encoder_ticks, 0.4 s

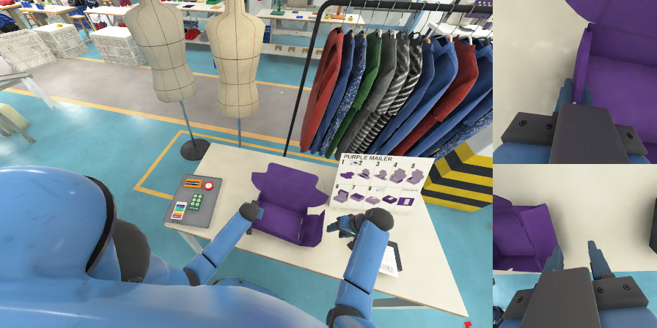R joints 13 5 102 15 -105 -7, 467 -249 110, 8 24 -97, -2 -97 -24, 46. L joints -18 -6 94 -10 -60 19, 490 114 26, 51 -1 -86, -3 -100 -1, 14. Torso joints 781. Camera 95 25 882, 60 21 -77, 33 -94 0
2197,2107,3205,2220,848,1965,46,1840,1981,3123,1936,1369,2265,14,781

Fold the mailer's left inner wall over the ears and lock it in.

2194,2113,3197,2219,849,1966,46,1841,1981,3080,1924,1426,2275,11,780
